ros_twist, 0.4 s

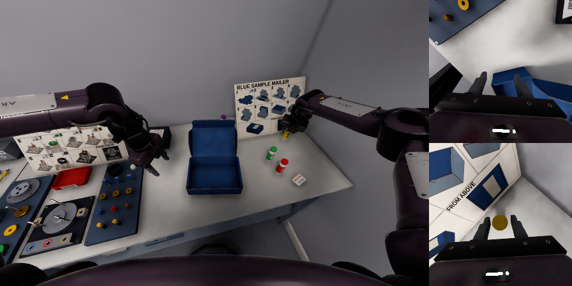R 707 -411 74, 41 -22 -88, -48 -88 0, 45. L 424 202 163, 0 -17 -99, 95 -32 6, 60. Base. Head 0 49. Camera 134 0 625, 66 0 -76, 0 -100 0

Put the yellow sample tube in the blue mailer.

right_twist: {linear: {x: 0.002, y: 0.001, z: 0.001}, angular: {x: 0.00, y: 0.00, z: 0.00}}
right_gripper: {position: 0.037}
left_twist: {linear: {x: -0.001, y: -0.001, z: 0.001}, angular: {x: 0.00, y: 0.00, z: 0.00}}
left_gripper: {position: 0.060}
cmd_vel: {linear: {x: 0.000, y: 0.000}, angular: {z: 0.000}}
head: {pan: 0.00, tilt: 0.00}
